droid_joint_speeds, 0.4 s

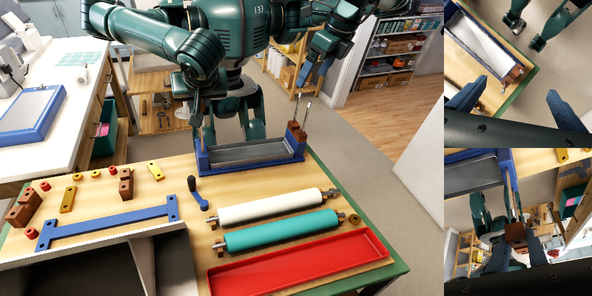R joints 111 32 -111 74 -42 115 47, 422 -198 250, -64 3 -77, -5 -100 0, 25. L joints 109 34 -90 94 122 -100 91, 412 111 276, -23 -12 -97, -46 89 0, 94. Torso joints 407. Base. Camera 934 -265 548, -73 18 -66, 25 97 -1

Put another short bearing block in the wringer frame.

[0.05, -0.03, -0.16, 0.03, 0.06, -0.10, -0.07, 0.86, 0.00, 0.00, 0.00, 0.00, 0.00, 0.00, 0.00, 0.14, -0.002, 0.000, 0.000, 0.000]
